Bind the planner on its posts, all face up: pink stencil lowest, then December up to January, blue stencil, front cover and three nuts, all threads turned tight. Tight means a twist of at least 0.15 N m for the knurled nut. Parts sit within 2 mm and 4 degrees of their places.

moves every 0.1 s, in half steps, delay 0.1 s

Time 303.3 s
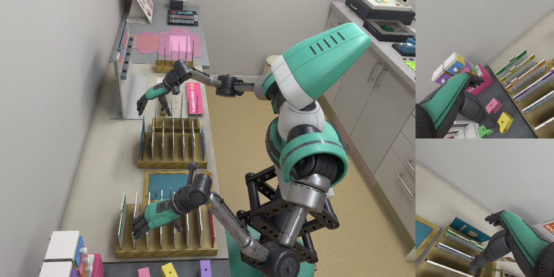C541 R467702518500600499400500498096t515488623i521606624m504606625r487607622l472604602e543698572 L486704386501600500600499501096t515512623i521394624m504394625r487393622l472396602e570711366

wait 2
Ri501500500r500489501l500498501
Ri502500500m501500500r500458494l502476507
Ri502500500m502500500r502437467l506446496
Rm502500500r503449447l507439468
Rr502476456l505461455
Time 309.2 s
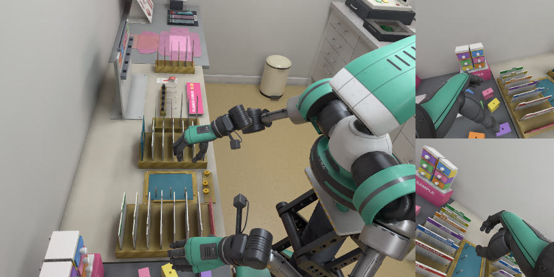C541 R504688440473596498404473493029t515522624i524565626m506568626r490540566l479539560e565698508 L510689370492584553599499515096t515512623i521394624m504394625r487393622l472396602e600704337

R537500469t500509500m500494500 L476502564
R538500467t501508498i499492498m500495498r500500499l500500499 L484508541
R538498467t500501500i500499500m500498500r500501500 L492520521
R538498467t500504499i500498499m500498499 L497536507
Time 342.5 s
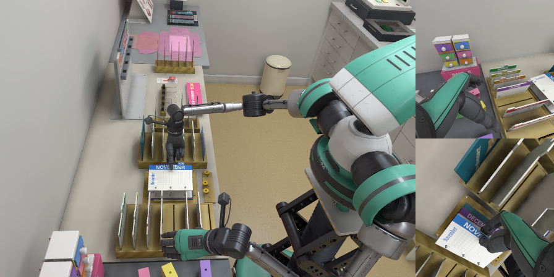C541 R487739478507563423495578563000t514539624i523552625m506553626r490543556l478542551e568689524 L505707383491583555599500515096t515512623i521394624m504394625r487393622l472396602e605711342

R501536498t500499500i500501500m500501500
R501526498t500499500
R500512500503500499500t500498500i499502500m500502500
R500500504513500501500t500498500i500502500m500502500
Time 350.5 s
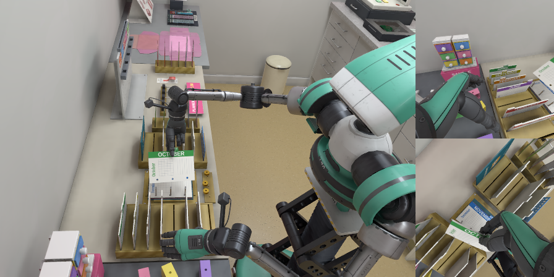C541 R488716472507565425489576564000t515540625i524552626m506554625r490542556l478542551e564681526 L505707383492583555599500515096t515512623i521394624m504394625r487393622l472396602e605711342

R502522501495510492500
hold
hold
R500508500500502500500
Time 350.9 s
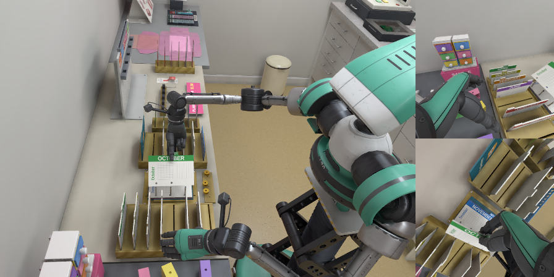C541 R488719472506563423495578563000t515540625i524552626m506554625r490542556l478542551e565682526 L505707383491583555599500515096t515512623i521394624m504394625r487393622l472396602e605711342

R500518500500504500500
R500534504499506497500
R499546508500508496500
R499548515501506496500e505508504
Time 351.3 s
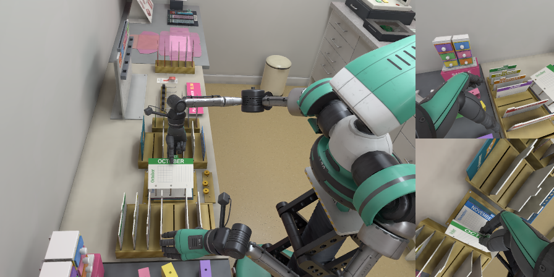C541 R488726473504563422500578563000t515540625i524552626m506554625r490542556l478542551e566685525 L505707383491583555599500515096t515512623i521394624m504394625r487393622l472396602e605711342

R500544517501504498500t504520493m500492496r500501500e506504507
R500538517
R502530511
R502524507
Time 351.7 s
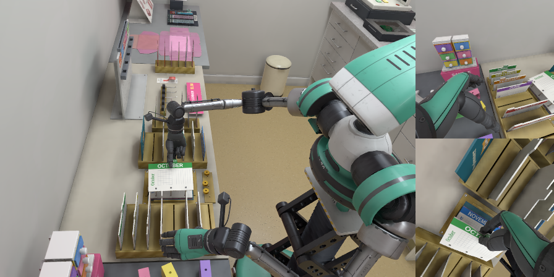C541 R488734476503563422501578563000t515540625i524553626m506554625r490543556l478542551e567686526 L505707383492583555599500515096t515512623i521394624m504394625r487393622l472396602e605711342

R501516503
R499508502
hold
hold
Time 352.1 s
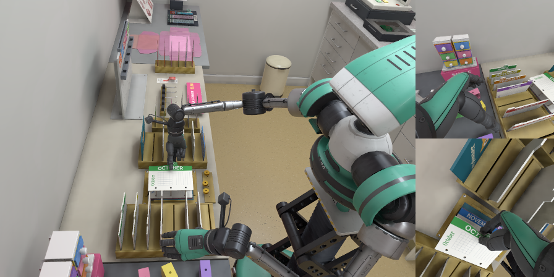C541 R488736477503563422501578563000t515540625i524553626m506554625r490543556l478542551e567687526 L505707383492583555599500515096t515512623i521394624m504394625r487393622l472396602e605711342

hold
R502498505500502500500
R503498510
R501500509500502500500
R500500506
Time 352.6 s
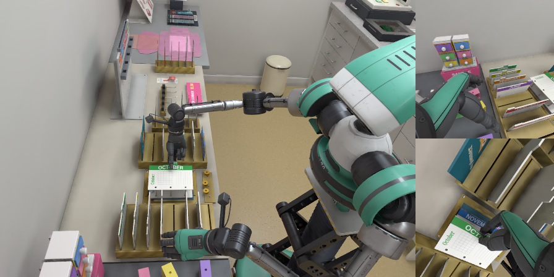C541 R488736478503563422502578563000t515540625i524553626m506554625r490543556l478542551e568686527 L505707383492583555599500515096t515512623i521394624m504394625r487393622l472396602e605711342

R500502504
R500504504
hold
hold
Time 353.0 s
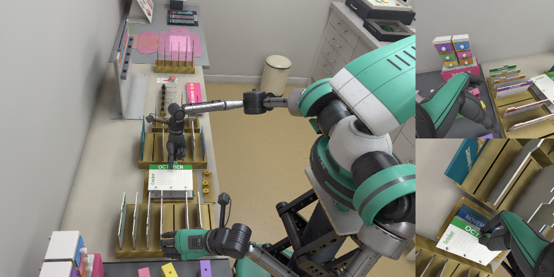C541 R488737479502563422502578563000t515540625i524553626m506554625r490543556l478542551e568687527 L505707383492583555599500515096t515512623i521394624m504394625r487393622l472396602e605711342

hold
R500510500
R500522500t503515495i498492497m499494497
R500532500t501505499i499497499m500498499
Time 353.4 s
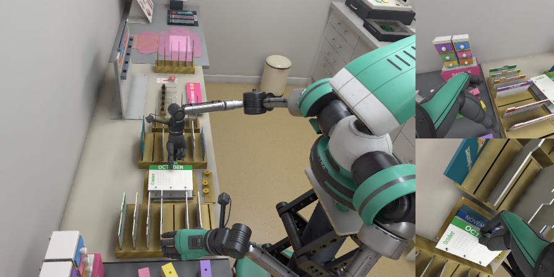C541 R488739479502563422502578563000t515540625i524553626m506555625r490543556l478542551e568687526 L505707383491583555599500515096t515512623i521394624m504394625r487393622l472396602e605711342

R500536500t500499500i500501500m500501500
R501524498502500501500t500499500i500501500m500501500
R500508500504500501500t500498500i500502500m500502500
R500498504515500501500t500498500i499502500m500502500
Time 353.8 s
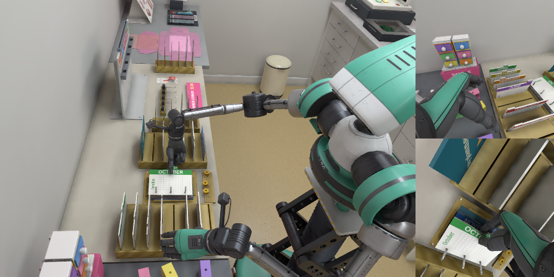C541 R488745479502563423502577563003t515538626i525555627m506556626r490543556l478542551e568689525 L505707383492583555599500515096t515512623i521394624m504394625r487393622l472396602e605711342

R500494511527500502500t500495499i500507499m500505499r500499501l500499501
R499492515535498505500t500494499i499507499m500506500r500500503
R498492516536492507500t500496499i500505499m500504500r500498506l501498505
R498490516528482511500i500501500r500499504l501499504
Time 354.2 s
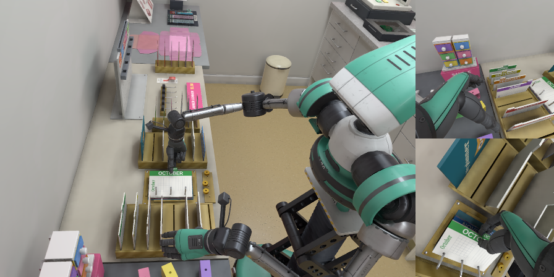C541 R488744481502576435500565576011t515534625i524560626m506561625r490542557l478541552e567687525 L505707383491583555599500515096t515512623i521394624m504394625r487393622l472396602e605711342

R499486513519474512500r500497504l501498504
R500470506514468514500r500498504l500500504
R500452500514466514500m500499500l500500504
R501434498514466514500m500498500
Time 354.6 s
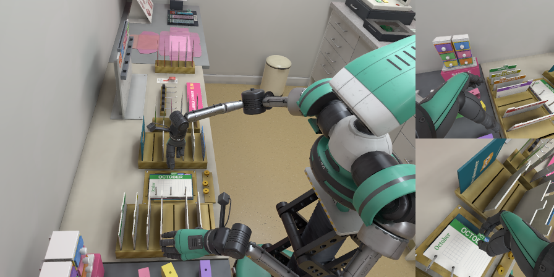C541 R487740484505587450477549584014t515532624i524561626m506563626r490539564l478539558e567684528 L505707383492583555599500515096t515512623i521394624m504394625r487393622l472396602e605711342

R500426496512466513500r500501501
R494424481510466512500r500501501e492470510
R488428463512466513500
R478442438512466513500
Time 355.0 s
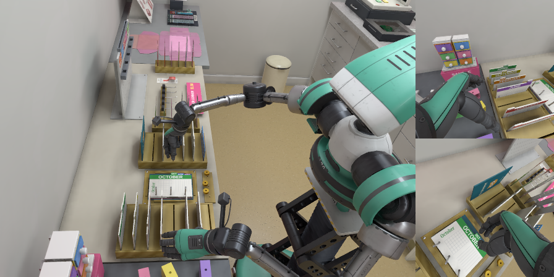C541 R487726483507591459454539580014t515532624i524561626m506561625r490540565l478539560e567679530 L505707383492583555599500515096t515512623i521394624m504394625r487393622l472396602e605711342

R470460416512466513500
R466480404512466513500
R466494399511466515500
R466498399511466515500
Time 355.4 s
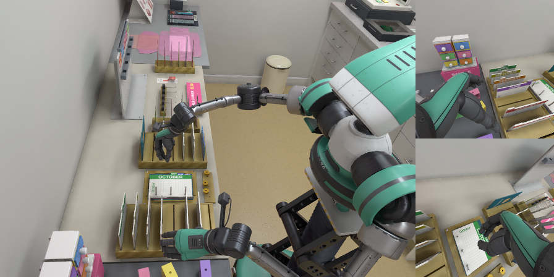C541 R480717464507596471429525566013t515532624i524561626m506561625r490540566l478539560e557678517 L505707383491583555599500515096t515512623i521394624m504394625r487393622l472396602e605711342

R466498399511468515500e469490430
R466500399511468515500e471488429
R466500399511466515500e475490426
R466500399511466515500e480492422
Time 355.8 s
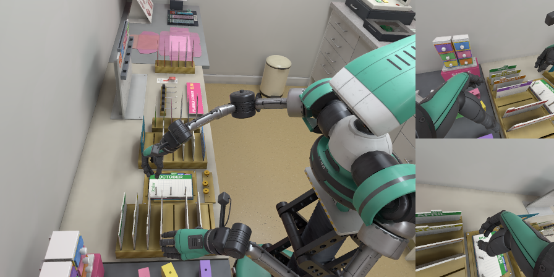C541 R472717442502598482412511547013t515532624i524561626m506561625r490540566l478539560e550676501 L505707383492583555599500515096t515512623i521394624m504394625r487393622l472396602e605711342

R465498401511466515500e486488420
R469500407511466515500e490486424
R474500417511466515500
R481502444511466515500
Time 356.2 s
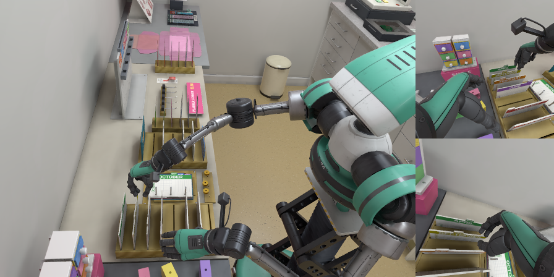C541 R465716422496600491403498523013t515532624i524561626m506561625r490540566l478539560e548672484 L505707383492583555599500515096t515512623i521394624m504394625r487393622l472396602e605711342

R491506469511468515500
R498512489510470514500
R501518498508474512500
R502516501504484506500
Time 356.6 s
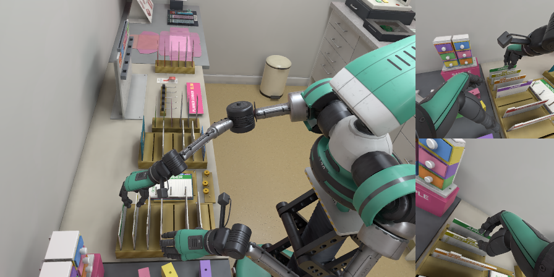C541 R463718416487599498401487498013t515532624i524561626m506561625r490540566l478539560e548674484 L505707383492583555599500515096t515512623i521394624m504394625r487393622l472396602e605711342

R502510501501492503500
hold
hold
hold
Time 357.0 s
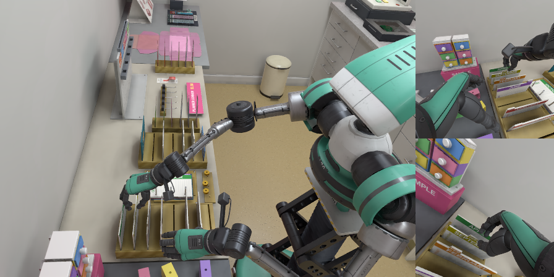C541 R463720415485599499402485492013t515532624i524561626m506561625r490540566l478539560e549675486 L505707383492583555599500515096t515512623i521394624m504394625r487393622l472396602e605711342

R499510502
R499522502
R502536501
R502542501t500503500i500496500m500497500
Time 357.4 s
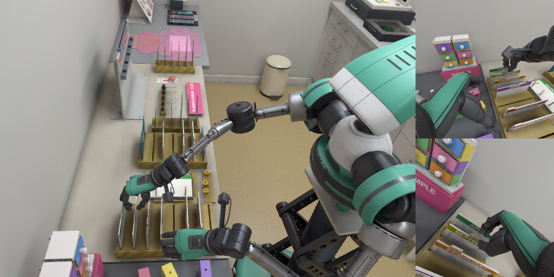C541 R463723416485599499401485492013t515532624i524561626m506561625r490540566l478539560e549677485 L505707383491583555599500515096t515512623i521394624m504394625r487393622l472396602e605711342

R500538500t500505500i500494500m500495500
R500526500t500505500i500494500m500494500
R502514501t500505500i499494500m500494500
Rt500505500i499494500m500494500
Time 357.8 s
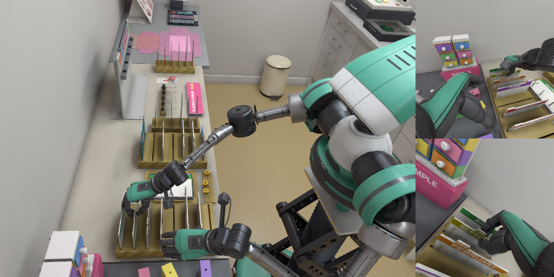C541 R463731416485599499401485492003t515537624i524555626m506555626r490540566l478539560e550679484 L505707383492583555599500515096t515512623i521394624m504394625r487393622l472396602e605711342

Rt500502500i500497500m500498500
Rt501507498i499496498m499497498r500500499l501500499
Rt502514495i498494497m499495496r500500497l501500497
Rt502518492i498492496m499492495
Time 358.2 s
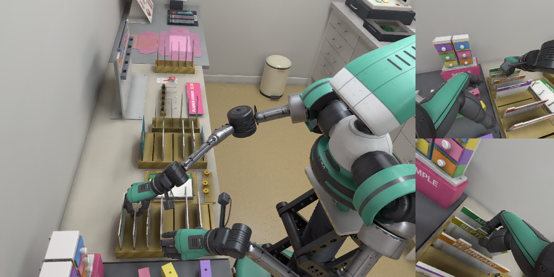C541 R463731416485599499401485493000t515538625i524553626m506553626r490540565l479539559e550679484 L505707383491583555599500515096t515512623i521394624m504394625r487393622l472396602e605711342

R499498502t502516493r500500497
R500490500t502517494i498490497m500491496r500500497l500500498
R500472500i497490497l501500498e493484506
R500452500r500500497l501501498
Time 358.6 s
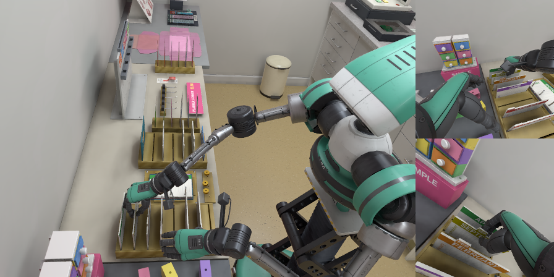C541 R463730416485599499401485492000t515539624i524552626m507553625r490540561l479539556e549678485 L505707383492583555599500515096t515512623i521394624m504394625r487393622l472396602e605711342

R500432500500502500500r500500497l500501498
R501416498499504497500
R500408500494512493500t502518493i498491496r500501497l500500498
R499410502490518488500
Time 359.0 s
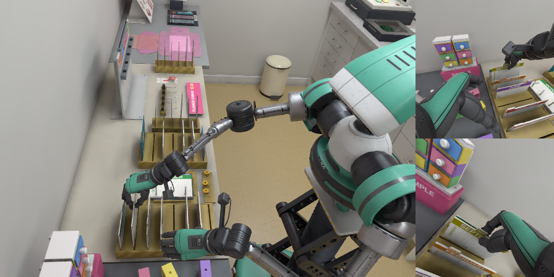C541 R463714416486599498401486495000t515539625i523552626m507553625r490540559l479540553e548672485 L505707383492583555599500515096t515512623i521394624m504394625r487393622l472396602e605711342

R501420509487524484500l500501498e490458486
R504436517486528482500
R514458537484530481500r499501499
R523480558484530481500
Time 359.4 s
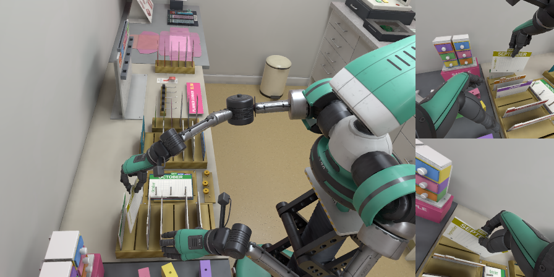C541 R463700418495599490401496512000t515539624i524552626m507553625r491541557l478541552e546665484 L505707383491583555599500515096t515512623i521394624m504394625r487393622l472396602e605711342

R529494575486532482500
R533500581484530479500r500502499
R535500582484530479500
R535502582486530482500e516510570
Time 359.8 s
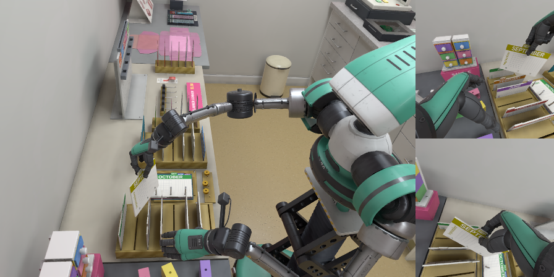C541 R471697434507597476408516537000t515539624i524552626m507553625r490543556l478541551e548668499 L505707383492583555599500515096t515512623i521394624m504394625r487393622l472396602e605711342

R535502584486530482500
R535502584484530479500
R536502584484530479500
R537502583484530481500
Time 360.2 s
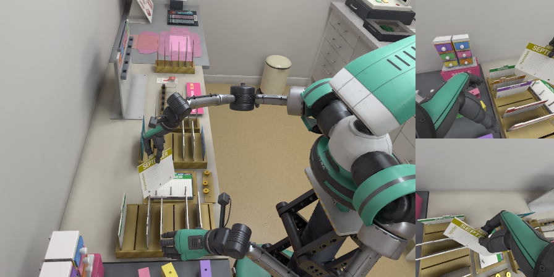C541 R478697451513592462422533553000t515539624i524552626m507553625r490543555l478541551e553671513 L505707383492583555599500515096t515512623i521394624m504394625r487393622l472396602e605711342

R535502582484530481500
R534504579484530479500
R527504564484530479500
R520506544484528481500
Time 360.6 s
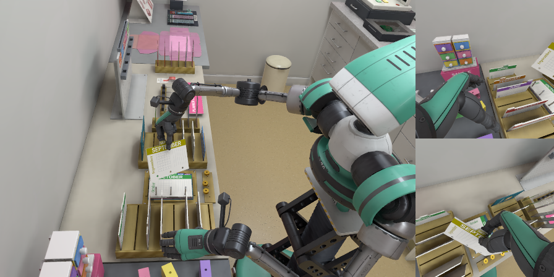C541 R486697468515584448442550564000t515539624i524552626m507553625r490543555l478541551e560673524 L505707383492583555599500515096t515512623i521394624m504394625r487393622l472396602e605711342

R510516525486528482500
R505530510486530480500
R501548503484530479500
R501562503484530481500e510522502
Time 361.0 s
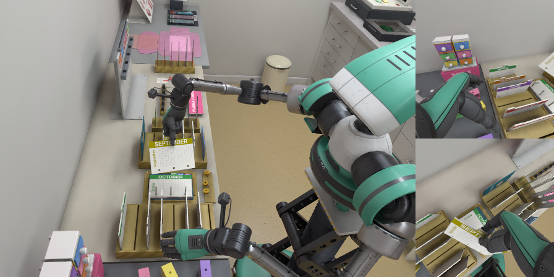C541 R488702472514575435465565568000t515539624i524552626m507553625r490543555l478541551e562677525 L505707383491583555599500515096t515512623i521394624m504394625r487393622l472396602e605711342

R501568503486530482500e513522505
R503566503486528482500
R501550503488522487500
R499532502491516490500
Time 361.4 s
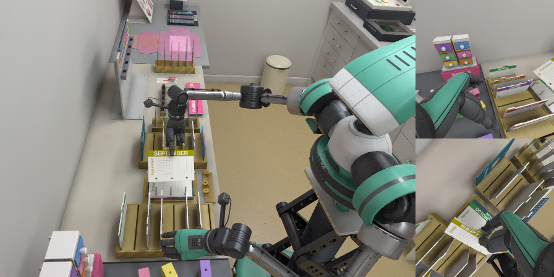C541 R488716472508565425490576564000t515539624i524552626m507553625r490543555l478541551e564681526 L505707383492583555599500515096t515512623i521394624m504394625r487393622l472396602e605711342

R502516501i498492497m498491495l500501500
hold
R500498500500502500500
R500498500
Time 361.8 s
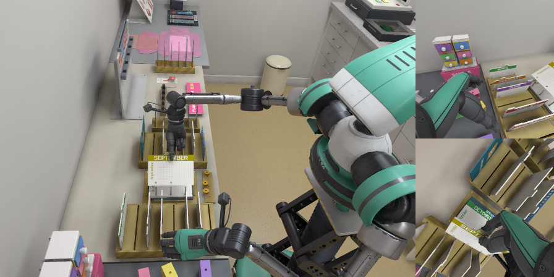C541 R488719472507563423495578563000t515539624i524553626m506553625r490543555l478542551e565682526 L505707383491583555599500515096t515512623i521394624m504394625r487393622l472396602e605711342

hold
R500500500
R500506500499500502500
R500516500
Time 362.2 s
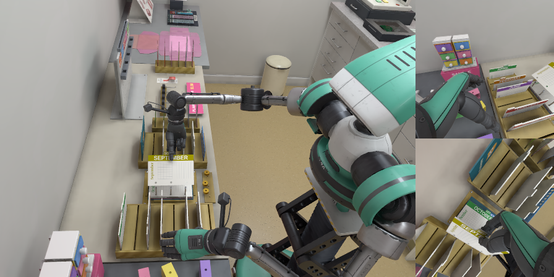C541 R488719472506563422496578563000t515539624i524553626m506553625r490543555l478542551e565683526 L505707383492583555599500515096t515512623i521394624m504394625r487393622l472396602e605711342

R501530503501498503500
R502544505501498503500
R500548511
R500546517499500502500
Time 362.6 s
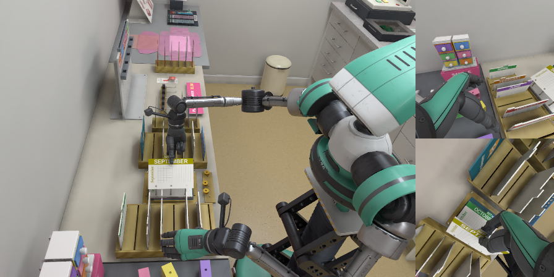C541 R488726473506563423494578563000t515539624i524553626m506553625r490543555l478542551e567685526 L505707383492583555599500515096t515512623i521394624m504394625r487393622l472396602e605711342

R500540517m499492496
R499532513
R499522508
R500514504
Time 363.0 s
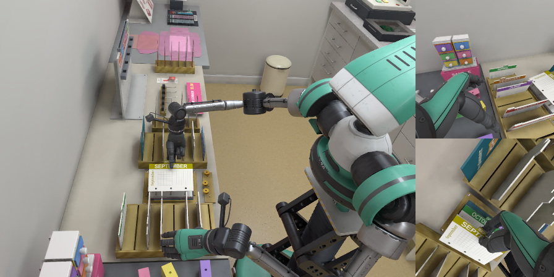C541 R488735476505563422493578562000t515539624i524553626m505553625r490543555l478542551e568687527 L505707383491583555599500515096t515512623i521394624m504394625r487393622l472396602e605711342

R501508503
hold
hold
hold
